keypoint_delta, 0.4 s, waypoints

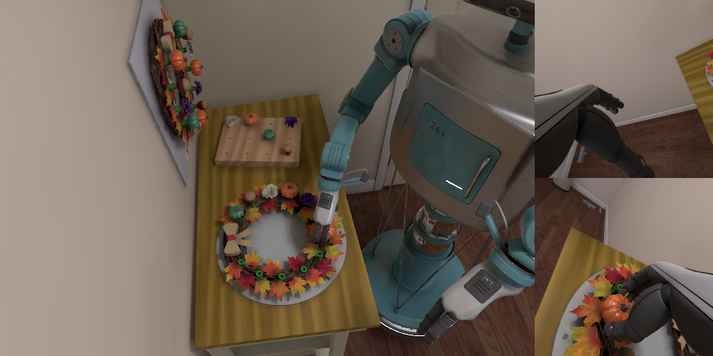R 71 955 542, 0 100 0, -42 1 -91, 46, tips 16 16 124, 22 77 125, 4 77 125. L 245 688 213, 0 100 0, 83 0 56, 96, tips 15 12 123, 21 -106 124, 4 -106 125. Base. Camera 1046, -8 79 61, 99 10 0

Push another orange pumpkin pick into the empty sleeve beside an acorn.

R499489500504501510495501491t500494500i500505500m500505500 L500500500 B500500500
